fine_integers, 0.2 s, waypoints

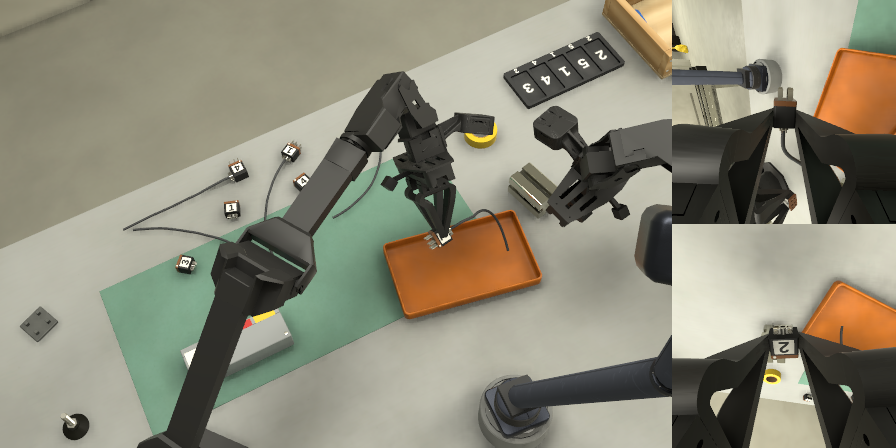R 219 -198 132, 26 2 -97, -33 94 -7, 24. L 236 8 180, -71 -2 -71, 71 3 -71, 17. Camera -310 275 1227, 50 -11 -86, -35 -93 -9
21937,-19839,13220,-4959,28409,-409,2429,23577,841,18006,-17238,-18002,7373,1710

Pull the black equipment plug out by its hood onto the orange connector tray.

21939,-19838,13221,-4952,28423,-389,1426,23613,781,15355,-17185,-17958,7351,709
